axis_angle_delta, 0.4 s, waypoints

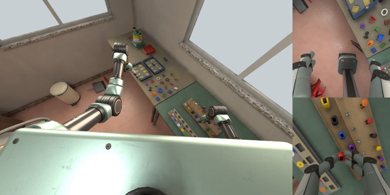R 340 -426 62, 1 -5 -100, 19 -98 5, 12, tips 0 -15 145, 12 14 146, -12 14 146. L 598 164 262, 0 0 -100, 0 -100 0, 126, tips 0 75 145, 12 -74 147, -12 -74 147. Base. Camera 117 1 853, 47 3 -88, 5 -100 0

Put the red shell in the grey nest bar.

right position: 5.7 13.1 0.0; rotation: -0.02 0.00 1.00 20.1; gripper: 0.0; thumb: 0.0 0.4 -0.1; index: 0.0 -0.4 -0.1; middle: 0.0 -0.4 -0.1
left position: 0.1 0.1 0.0; rotation: -0.89 -0.46 0.02 0.1
base: 0.0 0.0 0.0
